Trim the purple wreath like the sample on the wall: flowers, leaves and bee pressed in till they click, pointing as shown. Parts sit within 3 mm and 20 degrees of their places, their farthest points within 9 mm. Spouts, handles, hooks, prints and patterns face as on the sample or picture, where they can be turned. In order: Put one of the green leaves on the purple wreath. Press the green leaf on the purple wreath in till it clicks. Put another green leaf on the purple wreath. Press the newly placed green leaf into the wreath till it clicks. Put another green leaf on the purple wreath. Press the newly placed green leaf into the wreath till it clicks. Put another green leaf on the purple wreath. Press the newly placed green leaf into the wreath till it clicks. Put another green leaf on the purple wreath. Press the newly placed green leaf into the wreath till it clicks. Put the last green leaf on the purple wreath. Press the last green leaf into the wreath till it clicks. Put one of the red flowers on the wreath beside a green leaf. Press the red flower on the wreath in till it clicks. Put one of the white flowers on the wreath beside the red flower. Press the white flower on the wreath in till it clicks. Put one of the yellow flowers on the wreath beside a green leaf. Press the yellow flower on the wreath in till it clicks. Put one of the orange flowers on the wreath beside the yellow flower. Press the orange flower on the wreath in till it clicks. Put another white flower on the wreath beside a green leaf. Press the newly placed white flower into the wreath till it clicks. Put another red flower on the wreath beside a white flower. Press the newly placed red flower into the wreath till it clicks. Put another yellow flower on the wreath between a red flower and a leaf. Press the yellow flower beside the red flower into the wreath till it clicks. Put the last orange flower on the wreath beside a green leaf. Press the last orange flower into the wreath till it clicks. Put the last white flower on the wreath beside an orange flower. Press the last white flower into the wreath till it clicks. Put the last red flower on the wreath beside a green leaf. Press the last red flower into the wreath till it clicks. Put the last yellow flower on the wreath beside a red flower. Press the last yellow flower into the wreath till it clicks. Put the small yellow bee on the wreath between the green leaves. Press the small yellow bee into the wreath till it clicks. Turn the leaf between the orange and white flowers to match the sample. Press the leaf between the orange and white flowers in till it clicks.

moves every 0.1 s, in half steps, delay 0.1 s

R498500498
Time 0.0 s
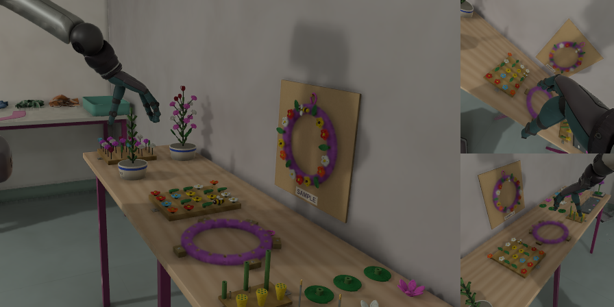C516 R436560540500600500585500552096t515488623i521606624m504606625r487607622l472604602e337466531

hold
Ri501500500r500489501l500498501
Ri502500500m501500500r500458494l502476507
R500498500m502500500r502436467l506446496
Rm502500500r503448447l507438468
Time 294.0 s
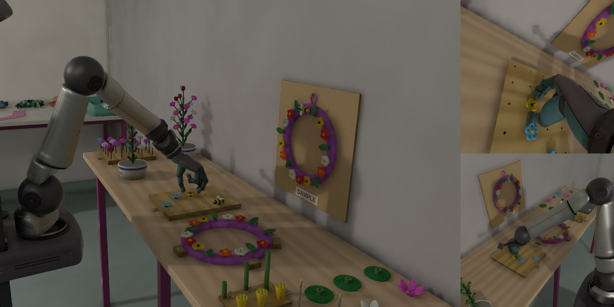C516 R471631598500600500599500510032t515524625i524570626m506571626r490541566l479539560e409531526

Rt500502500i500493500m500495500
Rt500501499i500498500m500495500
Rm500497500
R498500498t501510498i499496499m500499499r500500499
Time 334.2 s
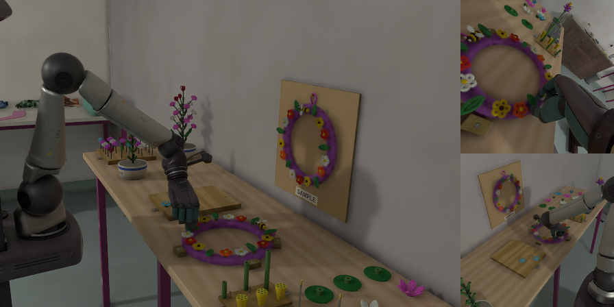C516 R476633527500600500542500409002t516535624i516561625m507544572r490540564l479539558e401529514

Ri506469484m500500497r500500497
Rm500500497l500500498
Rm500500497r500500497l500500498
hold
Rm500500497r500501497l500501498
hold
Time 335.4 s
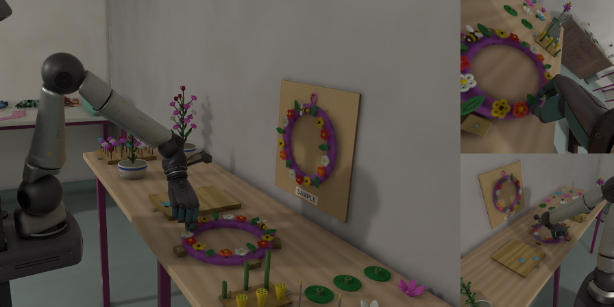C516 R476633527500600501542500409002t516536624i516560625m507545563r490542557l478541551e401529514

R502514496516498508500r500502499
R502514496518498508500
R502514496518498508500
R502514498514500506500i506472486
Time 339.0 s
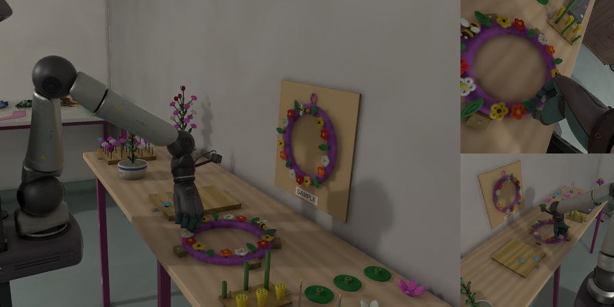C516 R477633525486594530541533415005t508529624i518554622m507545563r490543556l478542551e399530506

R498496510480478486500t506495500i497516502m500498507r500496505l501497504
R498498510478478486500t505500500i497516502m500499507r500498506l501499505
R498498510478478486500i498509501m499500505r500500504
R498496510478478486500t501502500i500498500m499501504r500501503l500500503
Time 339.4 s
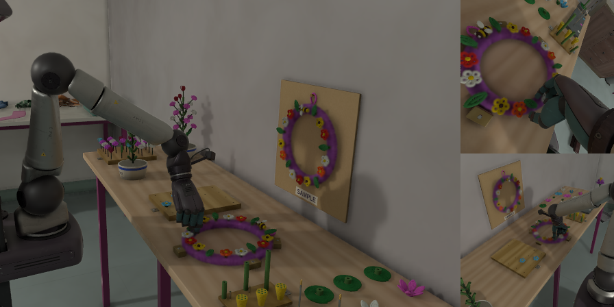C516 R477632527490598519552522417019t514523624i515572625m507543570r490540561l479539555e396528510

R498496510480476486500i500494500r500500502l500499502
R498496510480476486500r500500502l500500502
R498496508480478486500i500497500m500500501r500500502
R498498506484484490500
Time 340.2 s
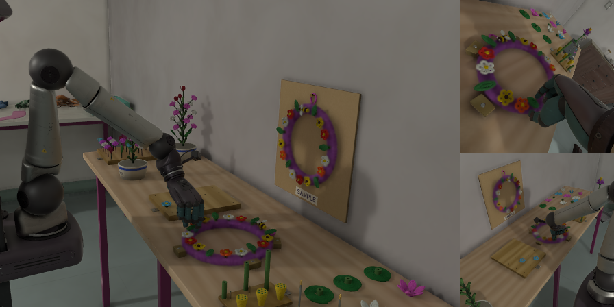C516 R477632528500600500569500427016t515525624i515569625m506543574r490541566l478539559e393527515

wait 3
R504498496500504500500
R508498492500508500500
R510498490500510500500
R510500490500512500500
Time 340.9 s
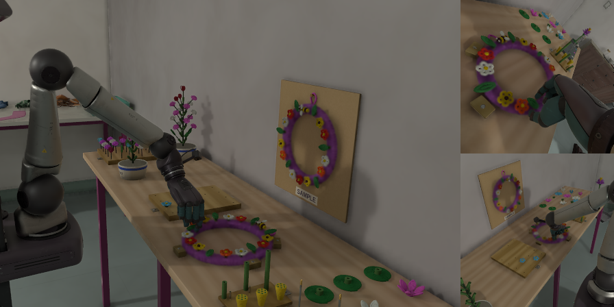C516 R478632528500600500568500426016t515525624i515569625m506543574r490541566l478539559e393527515

R508500492500512500500e518506486
R506500494500514500500
R506498494500514500500
R506498494500514500500
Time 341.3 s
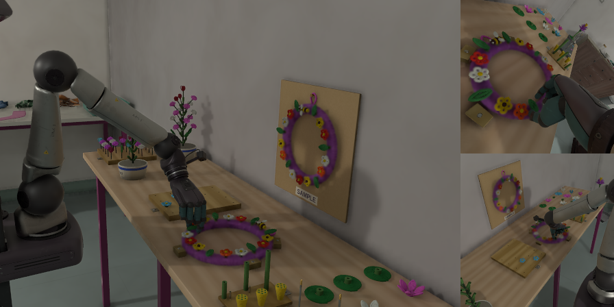C516 R479632527500600500563500422016t515525624i515569625m506543574r490541566l478539559e396528514

R506498496500512500500
R506500498500512500500
R508500498
R512500498t501501501
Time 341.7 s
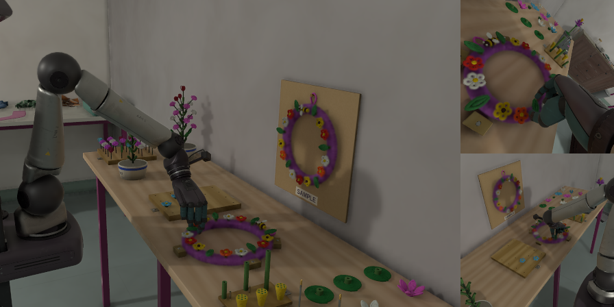C516 R480631526500600500557500418016t514525624i515569625m506543574r490541566l478539559e399529513

R514500498
R514500498t501502500i500496500
R510500498t501500500i500499500
hold
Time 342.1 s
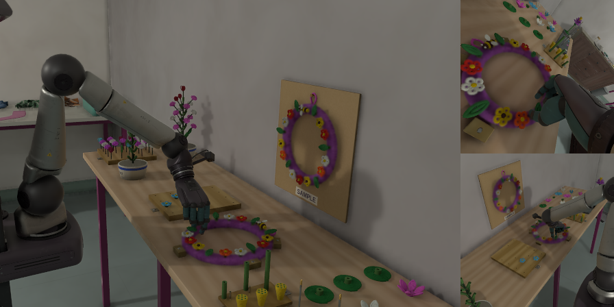C516 R482632526500600500555500417015t515526625i515569625m506543574r490541566l478539559e401529512

hold
Rt500499500
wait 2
R502496500500514498500t500501500i500499500
R506496500500528498500
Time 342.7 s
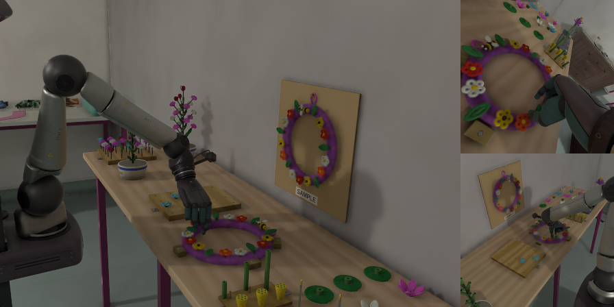C516 R483632526500600500555500417015t515526625i515568625m506543574r490541566l478539559e402530512

R506496500500540500500t500506499i500495499m500500499r500500499
R504498496500546500500t500501500i500499500m501500500r500499500
R500498494500550500500m500500501e544518497
R496498494500552500500m500500501r500500501
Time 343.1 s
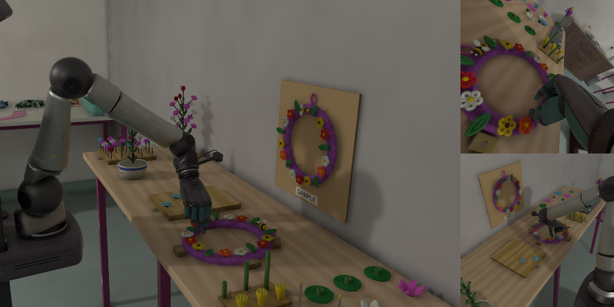C516 R484631526500600500540500408010t515529624i515565625m506543574r490541565l478539559e407531512

R494500494500552500500
R492500494500552500500
R492500494500548500500
R492498494500546500500
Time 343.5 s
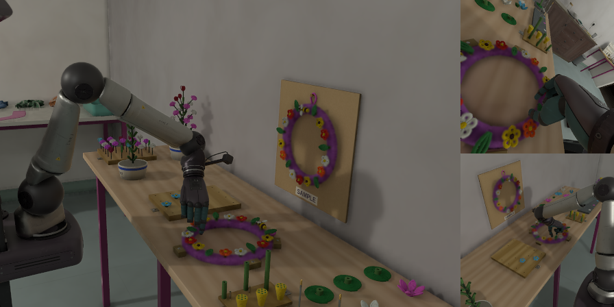C516 R484631525500600500513500401013t515527625i515567625m506543575r490540566l478539559e413534512

R492498496500542500500
R494498498500536500500
R496500498500524500500e518510496
hold
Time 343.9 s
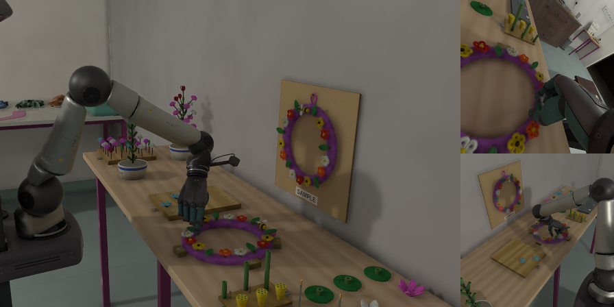C516 R483631524500600500489500401013t515527625i515567625m506543575r490540566l478539559e417536513

hold
hold
hold
R498498502500506500500t500502500i500499500
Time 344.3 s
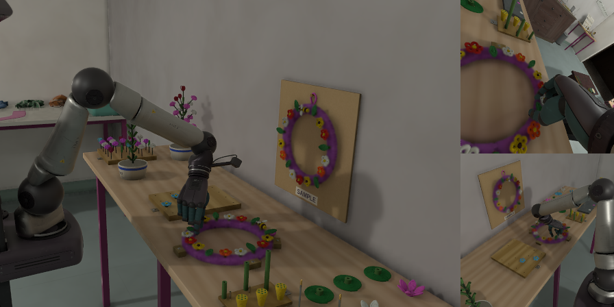C516 R483631524500600500484500401013t515527625i515567625m506543575r490540566l478539559e418537513

R498498504500508500500t500506499i500495499m500500499r500500499
R498498506500506500500t500504500i500496500r499500500
R500500504500500500500t500504499i500497499r500500499
R500500506500494500500t499500500i500499500r500500501
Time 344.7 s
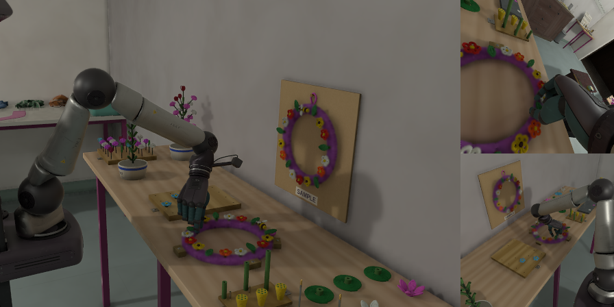C516 R483631525500600500481500402007t515532624i516563625m506543574r490540566l478539559e419537513

R500500506t500503499i500497499r500500499
Rt501506498i501494498m500500497r500500497l501500498
R500498504t501510497i501491497
R498498504500506500500t500498501i500503501m500500501r500500501l500500501
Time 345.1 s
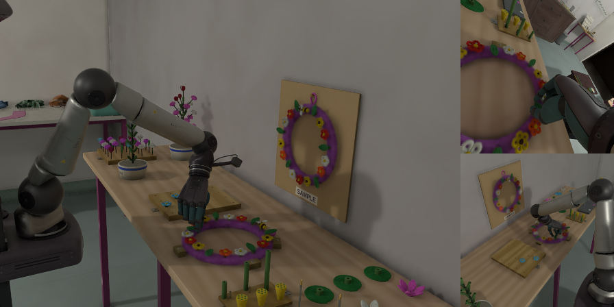C516 R483631526500600500483500401000t516536623i516559624m506543572r490540564l479540558e419537513

R498498504500510500500t500499501i500502501m500500502r500500501l500500501
R498498502500510500500t500501500i500499500m500501498r500501498l500500498
Rm500500497r500500497
Rt499497501i499501501m500500502r500500502l500500502
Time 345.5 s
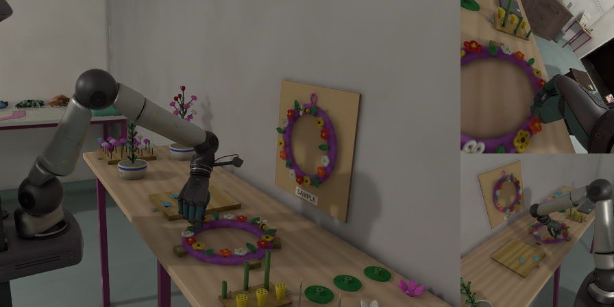C516 R483631526500600500479500402000t516537623i516558624m506544571r490541563l479540557e420537514

Rt499499501m500500503r500500503l500500503
Rt500501500i500501500m500501500r500501500l501500500
Rt500504499i500497499m500500497r500500497
Rt500491501i499507501m500500501r500500501l500500501
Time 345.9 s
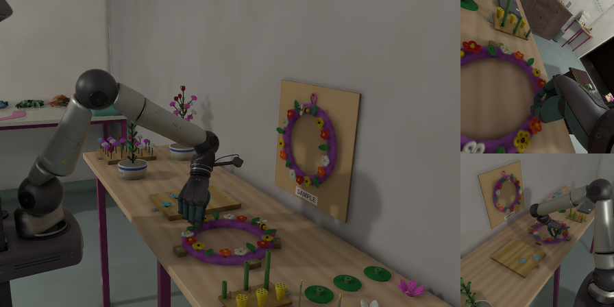C516 R483631526500600500478500402000t515537623i516559624m507544572r490541564l479539558e420537514

Rt500488501i499510501r500500502l500500502
R500496500r500500502
R500490498r500500501
R502482498i500501500
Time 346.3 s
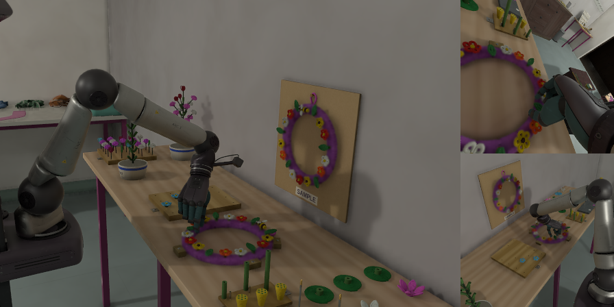C516 R483631526500600500478500402014t515526624i515568625m507544574r490541565l479539559e420538514

R500476498
R498476500500498500500
R494482500500486500500
R492490500500472500500
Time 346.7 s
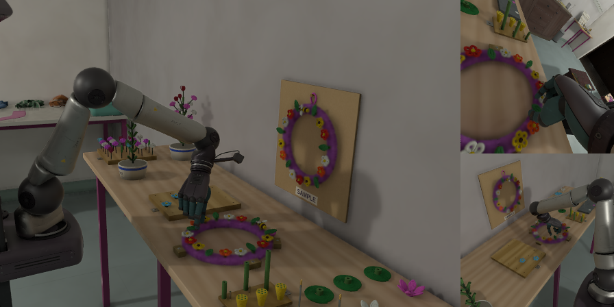C516 R483628526500600500479500402016t515525624i515568625m507544574r490541566l479539559e419537514

R490494498500460500500e464482493
R490496498500456500500e458482491
R488498498500454500500e456480493
R490498498500454500500e452480497
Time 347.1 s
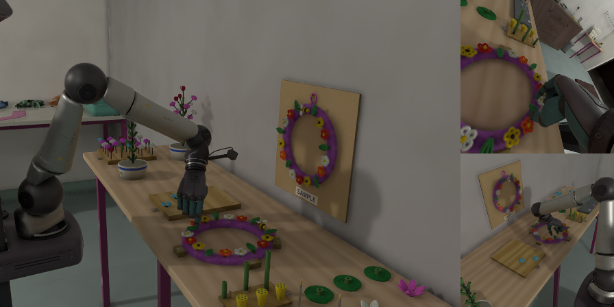C516 R482627526500600500499500400016t515525624i515568625m507544574r490541566l479539559e414534513

R488498498500454500500e450478499
R488498498500454500500e448480501
R488498498500452500500e446478501
R490498500500452500500
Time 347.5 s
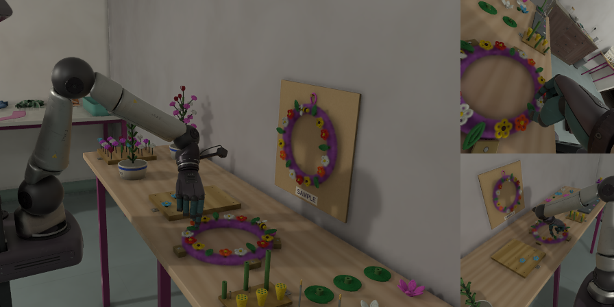C516 R480627526500600500524500403016t515525624i515568625m507544574r490541566l479539559e407531513

R490498498500452500500
R490498500500456498500
R492500498500468498500
hold
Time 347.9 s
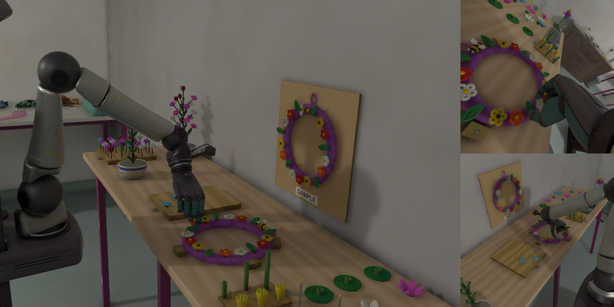C516 R479627526500600499547500412016t515525624i515568625m507544574r490541566l479539559e398528514

hold
hold
hold
R500500488
R502500480
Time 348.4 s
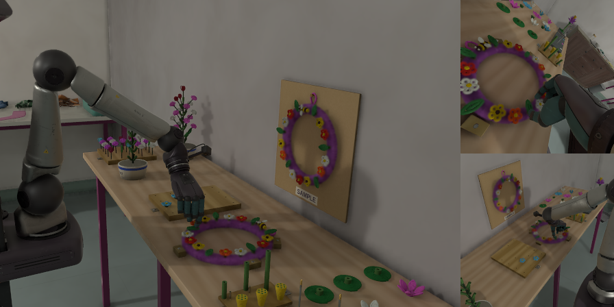C516 R479627526500600500552499415016t515525624i515568625m507544574r490541566l479539559e395527515

R502504478
R500506486
R500510494
R500510498
